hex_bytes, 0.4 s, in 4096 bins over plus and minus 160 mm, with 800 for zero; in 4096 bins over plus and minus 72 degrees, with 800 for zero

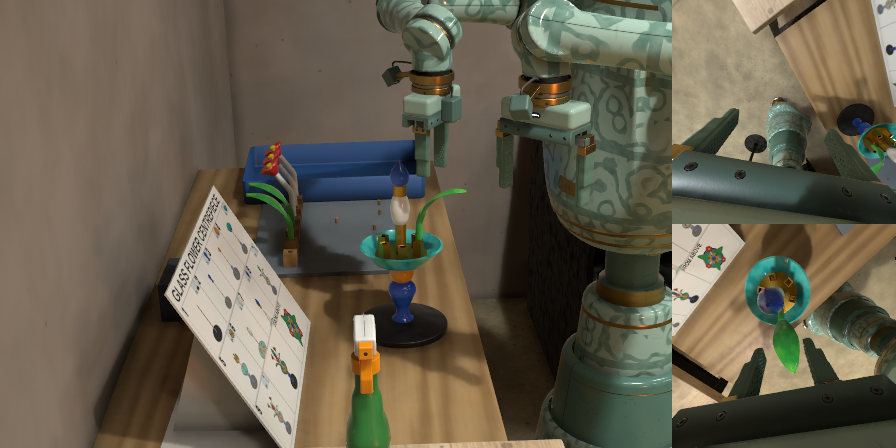R 132 540 1605, -1 100 -1, 53 1 85, 48. L 257 486 1330, 1 100 0, -71 0 70, 110. Base. Camera 847, -2 37 93, 100 4 0

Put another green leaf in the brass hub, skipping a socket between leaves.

C3A8257A37F9809ADE91C800800800800800800000800800800
